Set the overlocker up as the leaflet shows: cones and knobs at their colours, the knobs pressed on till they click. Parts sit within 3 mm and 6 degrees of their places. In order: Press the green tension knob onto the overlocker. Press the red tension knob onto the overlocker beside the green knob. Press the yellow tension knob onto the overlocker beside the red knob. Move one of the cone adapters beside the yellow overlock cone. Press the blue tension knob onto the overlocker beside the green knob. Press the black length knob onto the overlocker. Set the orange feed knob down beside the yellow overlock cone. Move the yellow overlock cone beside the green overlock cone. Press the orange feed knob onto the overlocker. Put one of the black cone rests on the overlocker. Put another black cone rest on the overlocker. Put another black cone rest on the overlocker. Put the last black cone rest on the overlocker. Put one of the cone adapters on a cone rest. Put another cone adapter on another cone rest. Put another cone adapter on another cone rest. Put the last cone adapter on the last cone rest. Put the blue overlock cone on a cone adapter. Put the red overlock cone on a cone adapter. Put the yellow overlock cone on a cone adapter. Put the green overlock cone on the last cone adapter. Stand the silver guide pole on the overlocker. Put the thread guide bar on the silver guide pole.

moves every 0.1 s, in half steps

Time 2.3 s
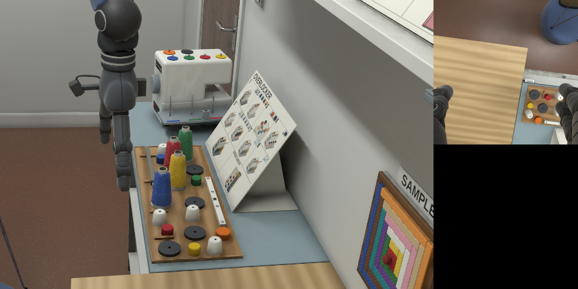C526 R465633503500600500474500597153t500408677i515590678m485590678e360523475

R497496502t500501500i500499500m500499500
R497494502t500509500i500491500m500491500
R498490501t500512500i500488500m500488500
Rt500511499i500489499m500489499
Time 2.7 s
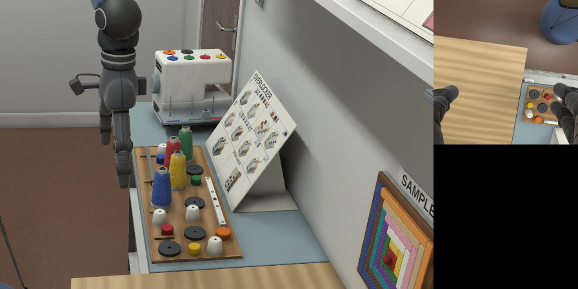C526 R466632503500600500474500597143t500417677i515581679m485581679e360523475

R497494502t500508499i500490499m500490499
Rt500507500i500489500m500489500
Rt500506500i500488500m500488500
Rt500506500i500488500m500488500
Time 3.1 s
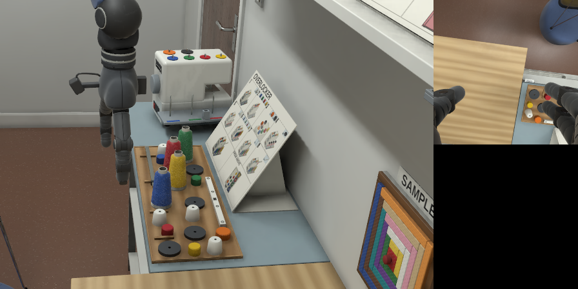C526 R466632503500600500474500597116t500427677i515566678m485566678e360523475

Rt500507500i500488500m500488500
Rt500508500i500488500m500488500
R494494502t500508500i500488500m500488500
Rt500509500i500488500m500488500
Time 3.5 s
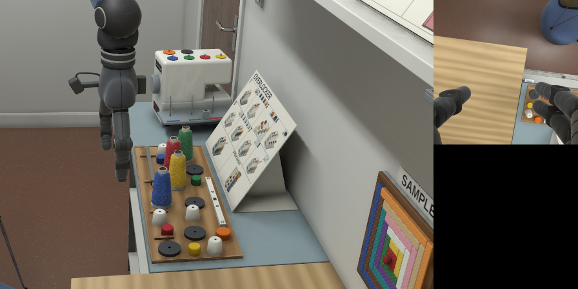C526 R465632503500600500474500597093t500437677i515551678m485551678e360523475

Rt500509500i500488500m500488500
R497496502t500510500i500488500m500488500
Rt500510500i500488500m500488500
Rt500510500i500488500m500488500
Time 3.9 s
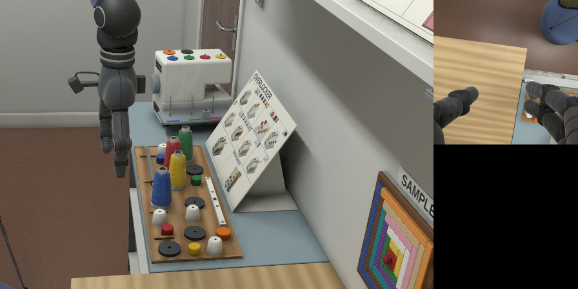C526 R465632503500600500474500597066t500449677i515537678m485537678e360523475

Rt500512500i500495500m500495500
Rt500512500i500495500m500495500
Rt500512500
Rt500502500
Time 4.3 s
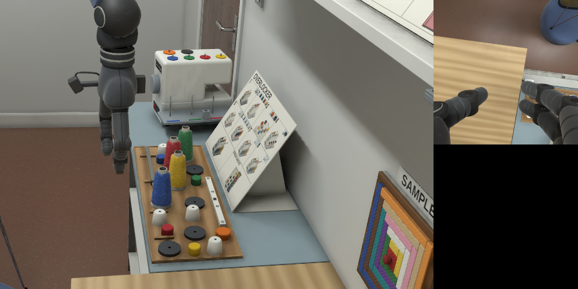C526 R465632503500600500474500597046t500463677i515531678m485531678e360522475

Rt500512497i500489498m500489498
Rt500503500i500498500m500498500
Rt500513497i500493498m500493498
R496498501t500500501i500505501m500505501
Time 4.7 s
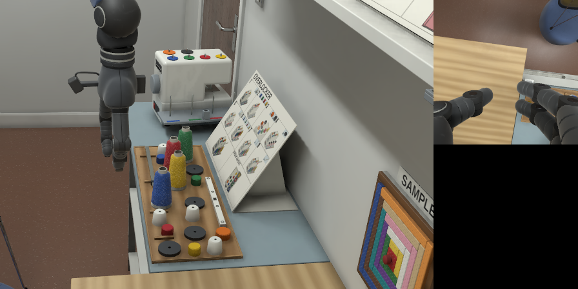C526 R465632503500600500474500597031t500472675i515525677m485525677e360522475

R496498501502500499500
R496498501
R494498499502502499500
R493498501504502499500
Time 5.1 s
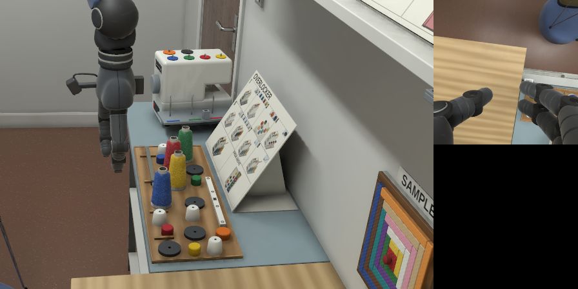C526 R464632502501600502475499597039t500469676i515530678m485530678e358524474

R493498501504502499500
R493498501
R493498501503502498500
R492498499506502498500
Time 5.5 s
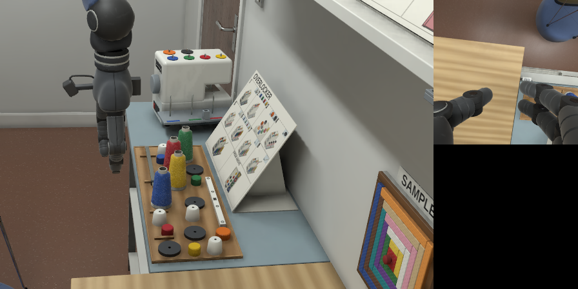C526 R464632502502600504476497597039t500469676i515530678m485530678e356526472

R490498497e491524479
R493500501504502499500e494524479
R493502501506502498500
R493500501506502498500
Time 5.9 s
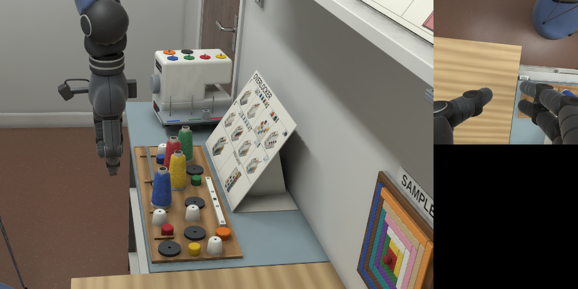C526 R463633502503600508477493597039t500469676i515530678m485530678e353530468

R491500502506502498500
R491500502507502499500e490530477
R491502502509502498500e489534476
R491502502509502498500e489532476
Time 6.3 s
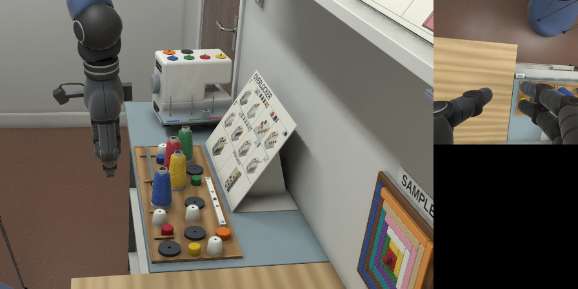C526 R461634502505599515478487597039t500469676i515530678m485530678e350535464

R492502503508502497500e489532476
R492502506509500498500e489534476
R491504505509500498500e490534477
R492504506509502498500e490536477
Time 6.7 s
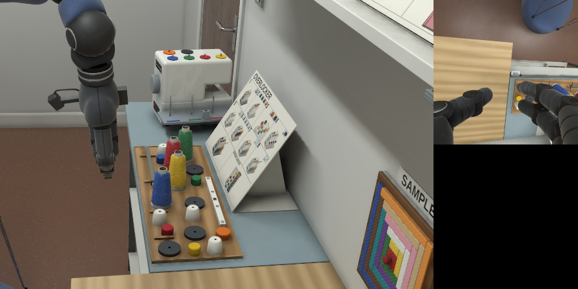C526 R460635503506598520479482596039t500469676i515530678m485530678e347542459

R493504508509502498500e490538477
R493504508510500497500e490540477
R495502509510500497500e491542476
R494504512512500499500e494542477
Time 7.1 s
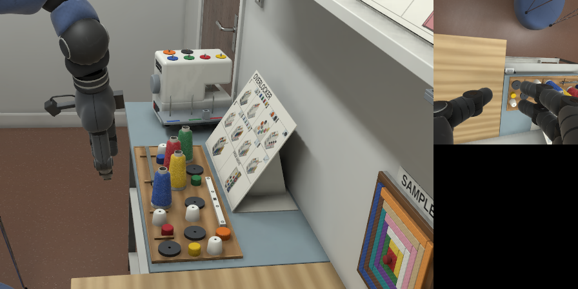C526 R459637505508596528479474594039t500469676i515530678m485530678e344550455

R496504514512500499500e495544478
R497504515510500497500e495546478
R497504515510500497500e497546480
R496504518512498499500e497546480
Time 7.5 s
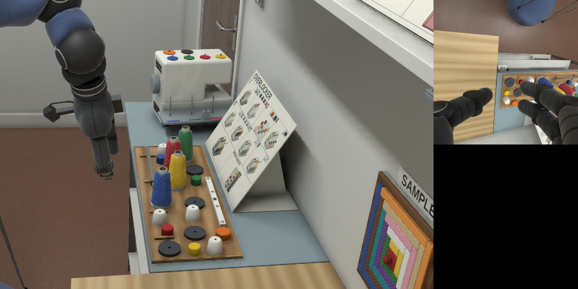C526 R459638508510593536478467592039t500469676i515530678m485530678e343559450

R498504520512498499500e500546480
R499502521512498499500e502548480
R500502523512498499500e502548480
R500502526512498499500e504548482
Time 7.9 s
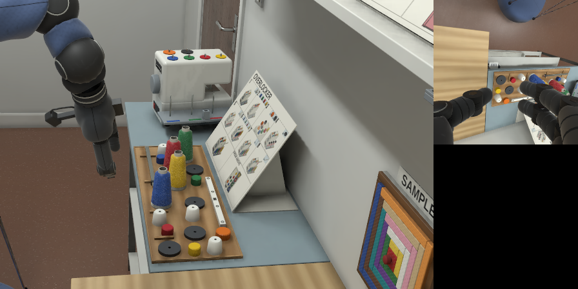C526 R460639512510589544476459588039t500469676i515530678m485530678e343569446

R501502527512496496500e505552483
R503502530512494496500e509550485
R506502533513494497500e514550486
R507502535513492497500e520552487
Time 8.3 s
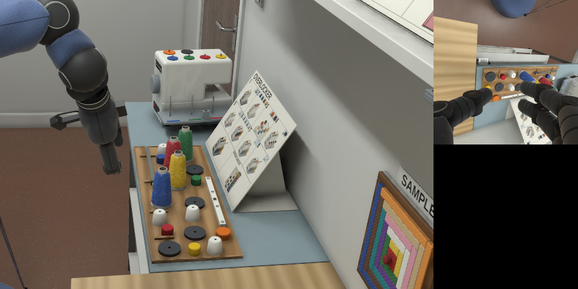C526 R461640519511584553472452583039t500469676i515530678m485530678e345580443

R511504540513490497500e526552487
R513506543513488494500e528550491
R516506549513488494500e531552491
R518506555515486493500e536550494
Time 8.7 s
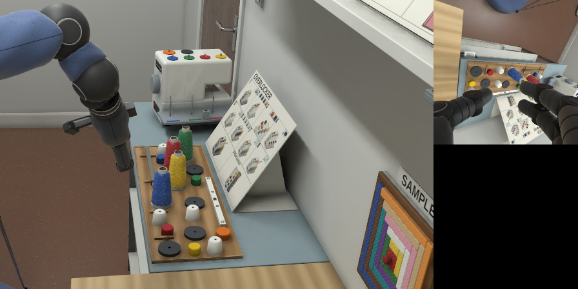C526 R464642529508578562463445575039t500469676i515530678m485530678e352592440

R521508560515482493500e548552496
R524508565515480490500e554554501
R526506571515480490500e555548502
R524504575514478489500e557540504
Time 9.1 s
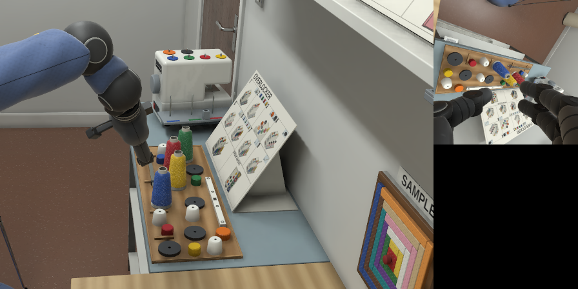C526 R470644543503571571449440562039t500469676i515530678m485530678e364603440

R522502580514478489500e561538510
R521500582514476489500e567538511
R521498585514476489500e571534516
R520498584513478490500
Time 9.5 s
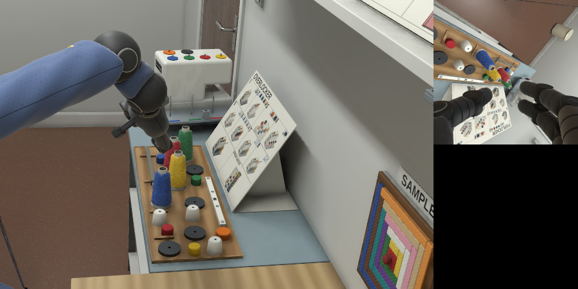C526 R475644561495563577434440545039t500469676i515530678m485530678e380612443

R517494583511480491500
R513494584509480493500
R510492584508482494500e567512526
R509494579505484496500e565502528
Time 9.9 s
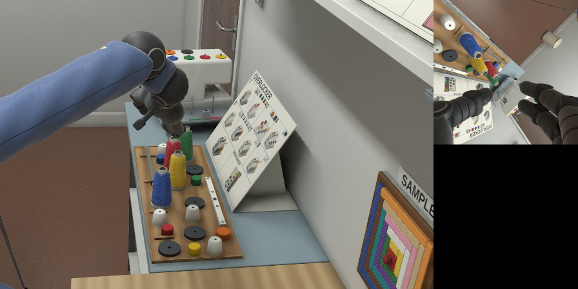C526 R479643578486559579426441532039t500469676i515530678m485530678e397616448

R507492576503486498500e562496530
R506492579500486500500e573492534
R507494576497490502500e568486535
R504498566495492504500e560488534
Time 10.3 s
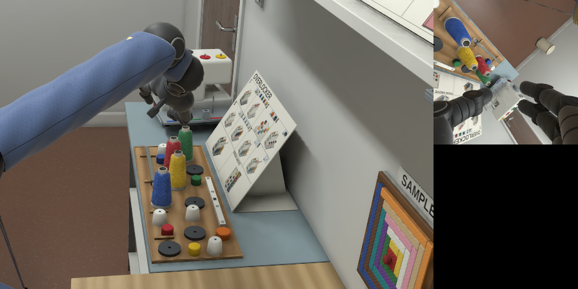C526 R480643594479560577424440525039t500469676i515530678m485530678e412614456

R500496561494494505500e556484535
R500496558492496506500e554478536
R500494558489496506500e555470538
R499496557488496504500e553470542
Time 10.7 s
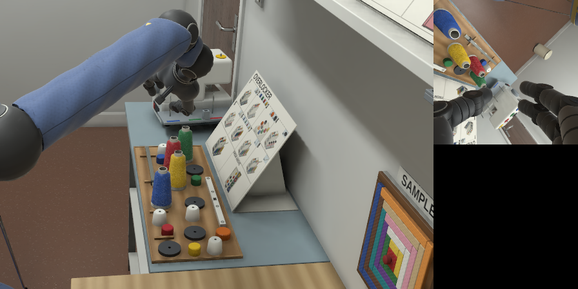C526 R481643606473564572426438526039t500469676i515530678m485530678e425609464

R498496552487496506500e552468543
R498494550485498504500e547460540
R497494548484498502500e543456542
R496494544486498501500e538454542
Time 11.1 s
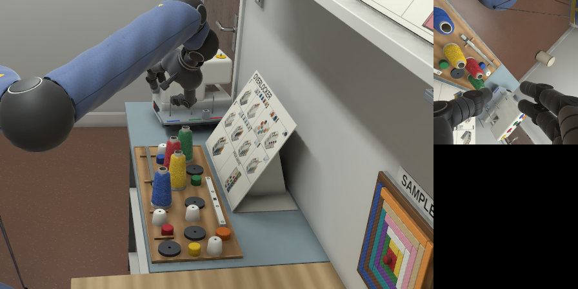C526 R481643616469570564427439532039t500469676i515530678m485530678e436600474

R498494540486500501500e532454538
R498494537484500502500e532450541
R497494535483500501500e529446543
R499492531483502498500e525446544
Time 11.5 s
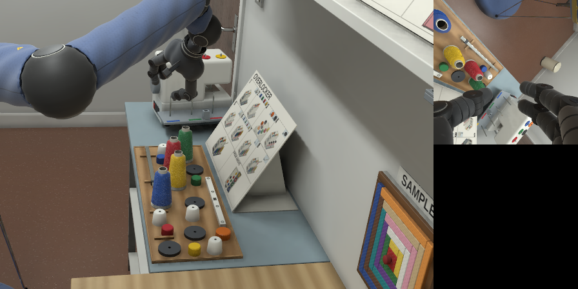C526 R481642623468576557428441537039t500469676i515530678m485530678e443589484

R499490528483502498500e521448540
R500490526483504498500e518444542
R502492522483504498500e513440543
R502492519482504496500e512444541
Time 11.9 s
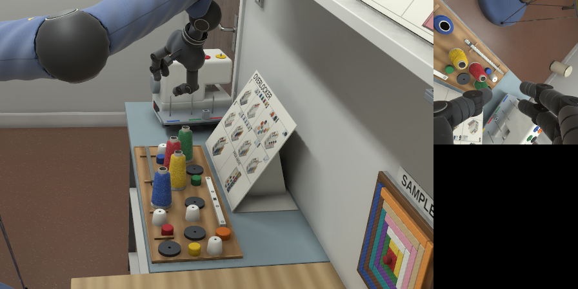C526 R482641628470583547429448547039t500469676i515530678m485530678e447576493

R502490516482504496500e509446541
R503488513483504495500e505444539
R503488510483504495500e501444537
R503488508483506495500e500444538
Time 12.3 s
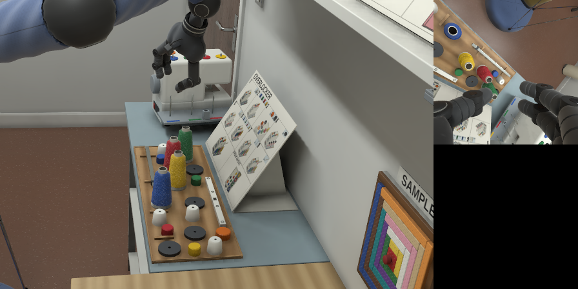C526 R484640630474589537429456555039t500469676i515530678m485530678e448564501

R505486506483506495500e497444538
R507484505485506494500e496446537
R507486502485506494500e494450535
R507486499485508494500e492452535
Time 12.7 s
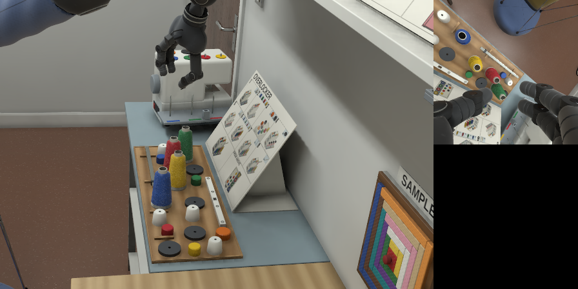C526 R486637630479593529431465563039t500469676i515530678m485530678e447552509

R506484498485508494500e490454533
R506482498487508493500e488454533
R508482497487508493500e486454531
R506482495487506493500e488458530
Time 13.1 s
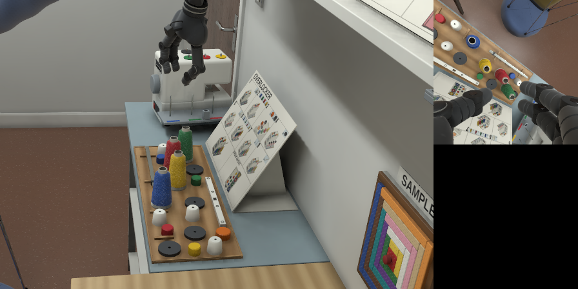C526 R488634629484597520434475570039t500469676i515530678m485530678e444542516

R506482495487506493500e487460528
R508484494488508494500e485462527
R508482494489508493500e484464525
R507480492489506493500e485466522
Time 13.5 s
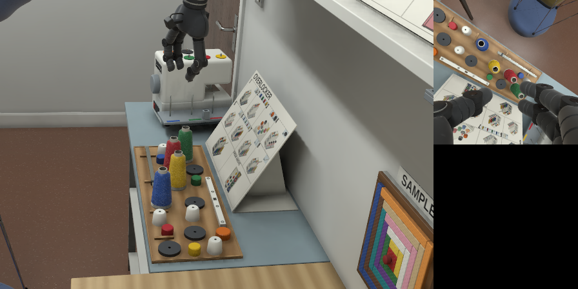C526 R490631627490599513437483575039t500469676i515530678m485530678e441533522

R505482491489506493500e486470521
R505482493491506495500e486472521
R505484493491506495500e486474518
R505484493492506493500e486476518
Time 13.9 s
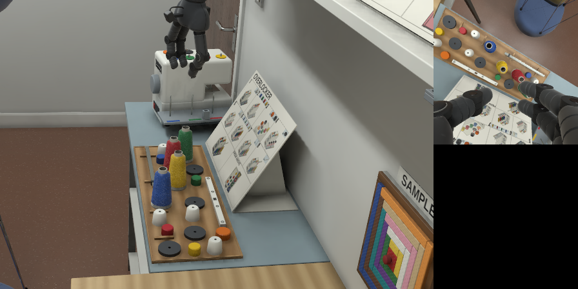C526 R492628624494600507440491579039t500469676i515530678m485530678e437526526

R504484492493506495500e488478514
R502484493493506495500e490482513
R502484496493504495500e490484513
R502488496495504497500e490486513
